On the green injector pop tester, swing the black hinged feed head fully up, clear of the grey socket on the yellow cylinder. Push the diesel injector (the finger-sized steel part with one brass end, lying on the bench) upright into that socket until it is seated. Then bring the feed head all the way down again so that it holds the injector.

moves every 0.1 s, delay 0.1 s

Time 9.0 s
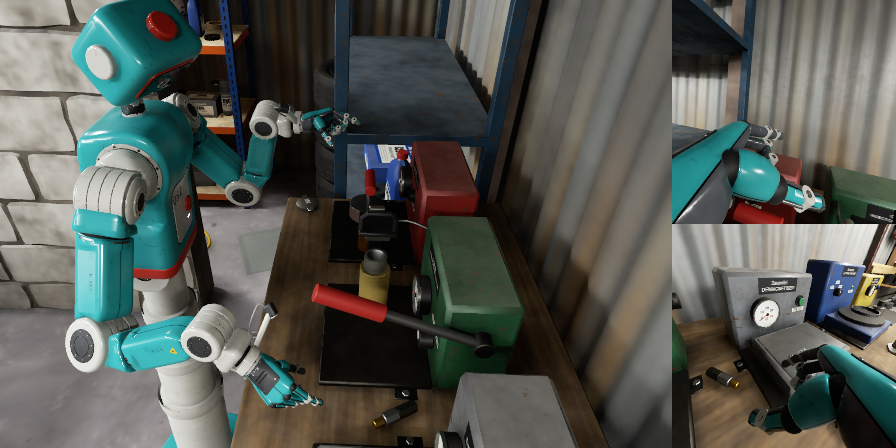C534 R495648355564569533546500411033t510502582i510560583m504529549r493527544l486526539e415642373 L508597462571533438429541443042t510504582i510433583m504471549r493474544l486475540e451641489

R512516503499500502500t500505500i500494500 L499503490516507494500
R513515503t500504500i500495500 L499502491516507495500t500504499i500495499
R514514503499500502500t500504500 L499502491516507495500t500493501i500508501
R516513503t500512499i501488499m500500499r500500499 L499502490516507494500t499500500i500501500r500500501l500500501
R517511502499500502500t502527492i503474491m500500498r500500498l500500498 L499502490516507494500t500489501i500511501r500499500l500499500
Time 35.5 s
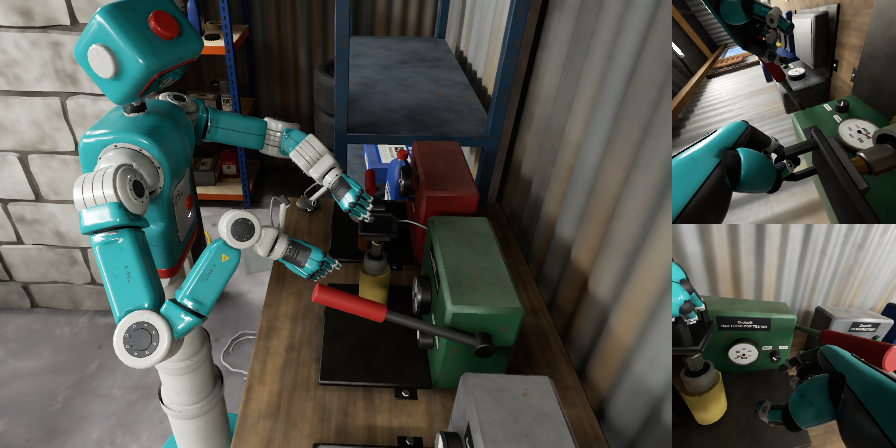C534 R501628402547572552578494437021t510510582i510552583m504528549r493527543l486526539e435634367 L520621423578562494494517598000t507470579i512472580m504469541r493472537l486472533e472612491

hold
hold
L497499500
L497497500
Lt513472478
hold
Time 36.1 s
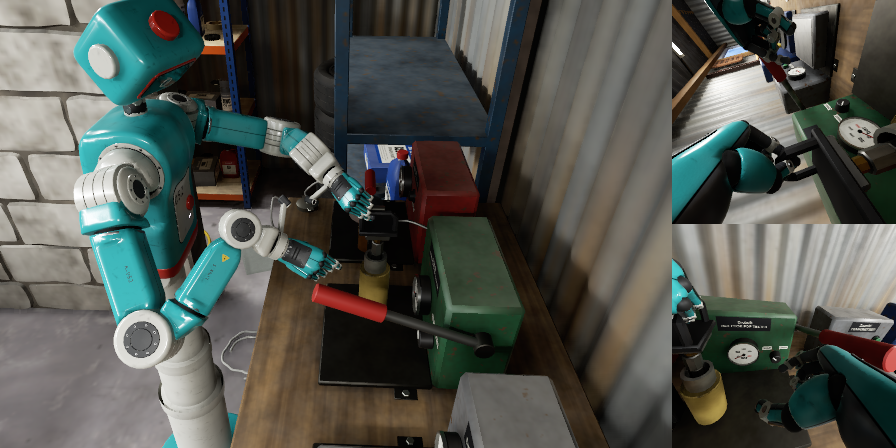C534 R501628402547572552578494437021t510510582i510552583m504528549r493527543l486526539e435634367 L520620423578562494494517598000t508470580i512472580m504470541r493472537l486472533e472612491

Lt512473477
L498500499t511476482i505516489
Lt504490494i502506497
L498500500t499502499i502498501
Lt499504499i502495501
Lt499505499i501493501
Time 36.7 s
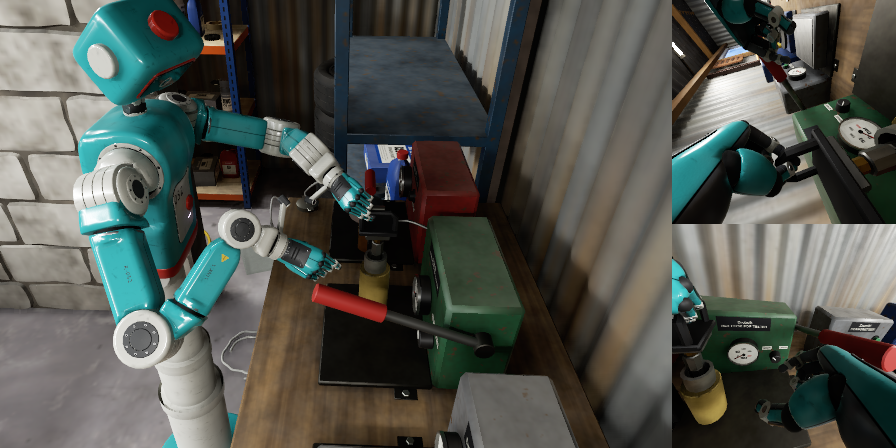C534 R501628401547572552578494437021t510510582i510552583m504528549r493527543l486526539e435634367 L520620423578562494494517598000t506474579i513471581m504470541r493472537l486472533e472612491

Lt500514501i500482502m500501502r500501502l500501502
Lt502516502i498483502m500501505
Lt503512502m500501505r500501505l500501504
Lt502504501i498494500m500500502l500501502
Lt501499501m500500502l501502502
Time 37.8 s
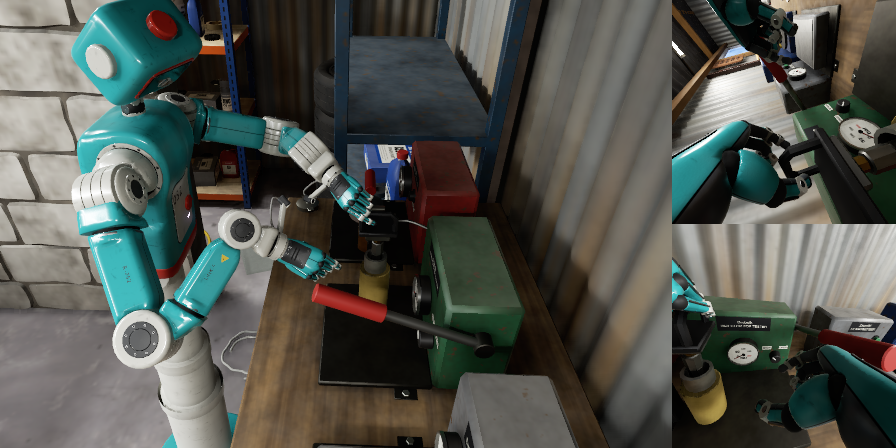C534 R501628401547572552578494437021t510510582i510552583m504528549r493527543l486526539e436634367 L519618424578562494494517598019t510489582i510449583m504471550r493473543l486475539e472611492

L479479508500500500500t500503500i500497500m500500499
L472480510t500503500i500498500
L469481511t500503500i500497500
L467482512t500503500i500497500
L467483512t500503500i500497500
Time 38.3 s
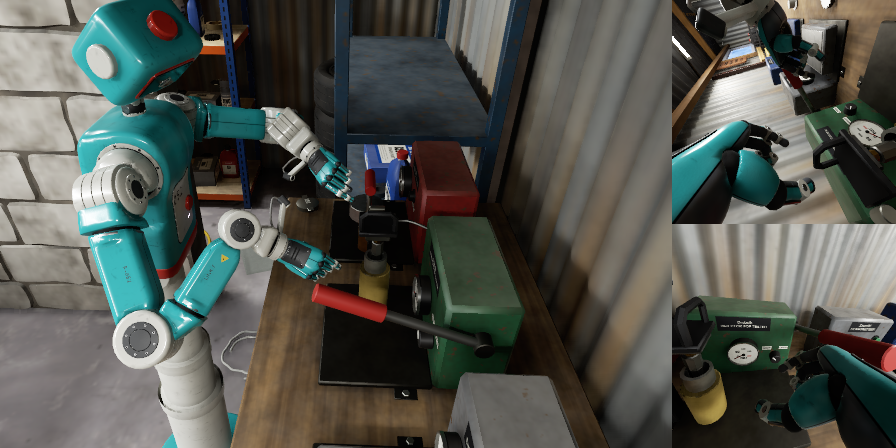C534 R501628402547571552578494437021t510510582i510552583m504528549r493527543l486526539e436634367 L507608428578562494494517598026t510494582i510445583m504471549r493473544l486475539e471606498

L472485511
L478489508
L487493505
L495497502
hold
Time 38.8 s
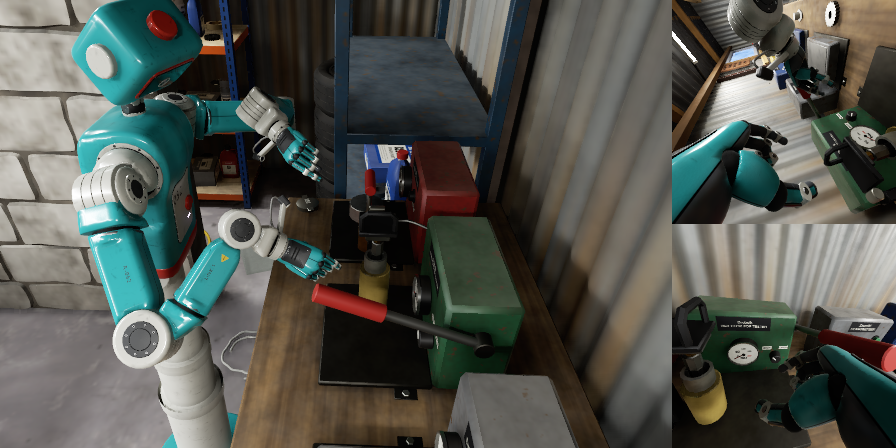C534 R501628402547572552578494437021t510510582i510552583m504528549r493527543l486526539e436634367 L496602433578562494493517598029t510496582i510442583m504471549r493473544l486475539e470603500

hold
hold
hold
hold
hold
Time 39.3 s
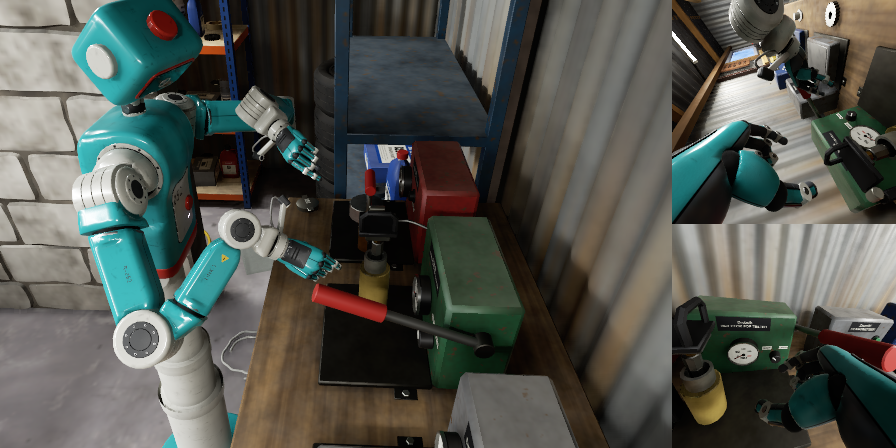C534 R501628402547572552578494437021t510510582i510552583m504528549r493527543l486526539e436634367 L496602432578562494493517598029t510496582i510442583m504471549r493473544l486475539e470603500

hold
hold
hold
hold
hold
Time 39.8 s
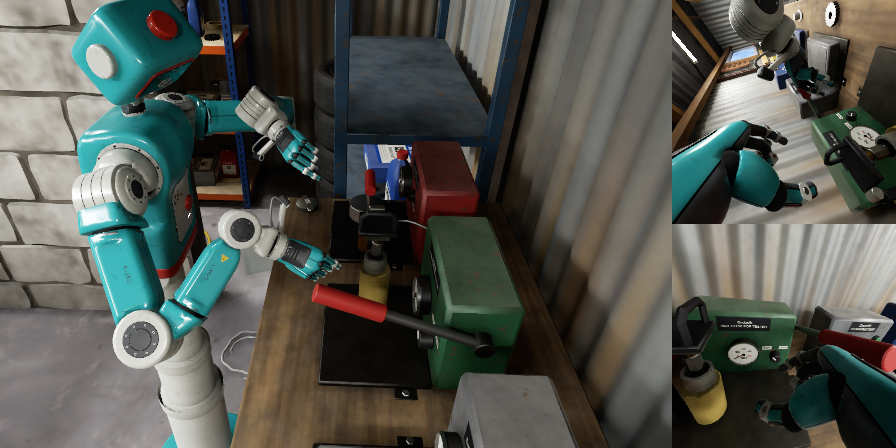C534 R501628402547572552578494437021t510510582i510552583m504528549r493527543l486526539e436634367 L496602432578562494494517598029t510496582i510442583m504471549r493473544l486475539e470603500

done
